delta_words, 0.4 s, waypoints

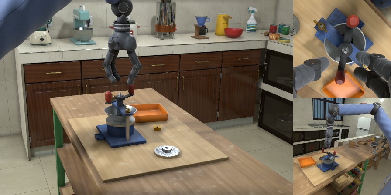R -84 367 1390, 1 100 1, -87 1 49, 44, tips 0 -34 177, 15 32 178, -15 32 178. Base. Camera 616, 1 30 95, 100 -2 0

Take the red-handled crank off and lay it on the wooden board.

R left 8 down 8 near 4 cw 7 open 1t500499500i500501500m500500500 B500500500
